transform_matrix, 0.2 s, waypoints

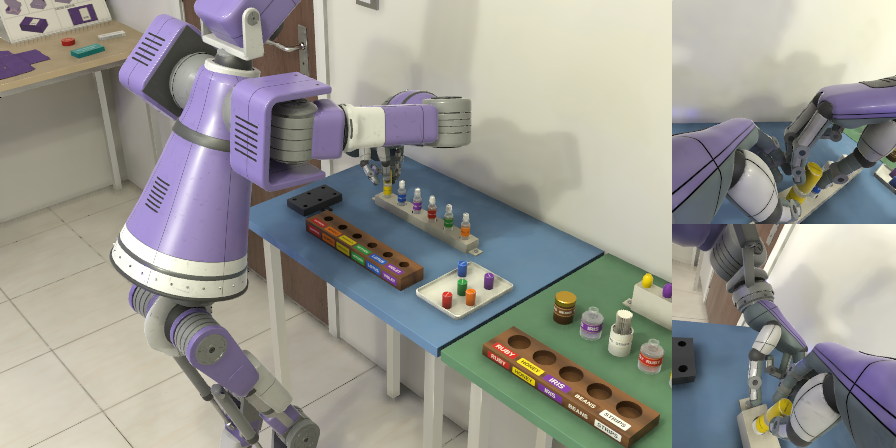R 502 66 906, 0 0 -100, 73 68 0, 14, tips 15 33 124, 24 61 125, 6 62 125, -11 43 56. L 512 90 882, -33 -78 -53, -92 39 0, 28, tips 15 -25 125, 24 -68 125, 6 -68 125, -10 -40 66. Base. Camera -742 -1316 1868, 53 68 -51, 78 -63 -3
right matrix: -0.683 0.730 -0.001 0.502 0.730 0.683 0.000 0.066 0.001 -0.001 -1.000 0.906; gripper: 0.014; thumb: 0.015 0.033 0.124; index: 0.024 0.061 0.125; middle: 0.006 0.062 0.125; ring: -0.011 0.043 0.056
left matrix: -0.203 -0.923 -0.328 0.512 -0.489 0.386 -0.782 0.090 0.848 0.001 -0.530 0.882; gripper: 0.028; thumb: 0.015 -0.025 0.125; index: 0.024 -0.068 0.125; middle: 0.006 -0.068 0.125; ring: -0.010 -0.040 0.066
base: 0.000 0.000 0.000

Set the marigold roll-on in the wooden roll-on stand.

right matrix: -0.684 0.730 -0.002 0.502 0.730 0.684 -0.001 0.066 0.001 -0.002 -1.000 0.906; gripper: 0.000; thumb: 0.015 0.040 0.122; index: 0.023 0.057 0.124; middle: 0.006 0.059 0.124
left matrix: -0.199 -0.926 -0.321 0.507 -0.491 0.378 -0.785 0.076 0.848 0.001 -0.530 0.873; index: 0.024 -0.068 0.126
